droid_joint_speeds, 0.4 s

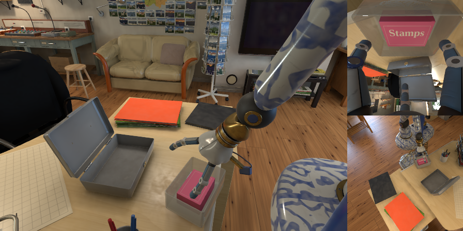R joints -102 19 -19 141 10 -8 -55, 132 401 118, 17 46 -87, -66 71 25, 142, tips 0 -81 147, 70 40 147, -70 41 147. Torso joints 516. Camera -276 375 524, 84 18 -51, 21 -98 0

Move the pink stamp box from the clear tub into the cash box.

[0.31, 0.32, 0.32, -0.09, 0.02, -0.27, -0.04, 0.04, 0.000, 0.000, -0.001, -0.002, 0.000, 0.000, 0.001, 0.000, 0.000, -0.001]
